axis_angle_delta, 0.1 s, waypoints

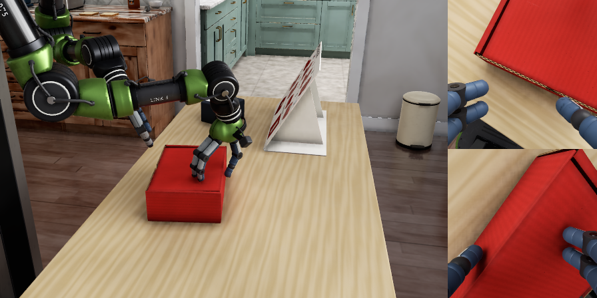R 501 -50 82, -28 -11 -95, -69 -67 28, 81, tips 0 -50 145, 12 49 146, -12 49 147. L 325 23 144, 37 13 -92, 34 -94 0, 66, tips 0 42 141, 12 -41 142, -12 -41 142. Base. Camera 573 -1066 600, -4 91 -41, 100 5 0

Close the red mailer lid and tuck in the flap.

right position: -0.1 -0.1 -0.4; rotation: 0.82 0.52 -0.25 0.3; gripper: 8.0; thumb: 0.0 0.2 0.0; index: 0.0 0.0 0.1; middle: 0.0 0.0 0.0
left position: 2.5 1.1 -1.9; rotation: -0.33 0.94 0.01 16.6; gripper: 6.6; thumb: 0.0 0.0 0.0; index: 0.0 0.0 0.0; middle: 0.0 0.0 0.0
base: -0.1 0.0 0.0
